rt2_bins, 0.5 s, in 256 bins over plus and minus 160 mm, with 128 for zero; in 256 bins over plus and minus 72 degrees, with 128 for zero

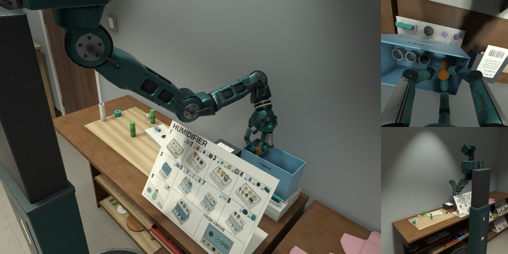R 543 -275 175, 0 -3 -100, 34 94 -2, 22, tips 0 -20 153, 15 8 153, -18 10 152. Base. Camera -241 -630 752, 64 56 -52, 68 -73 5

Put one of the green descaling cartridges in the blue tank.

0 128 126 135 128 128 128 195 128 123 128 134 132 128 123 131 128 128 128 128
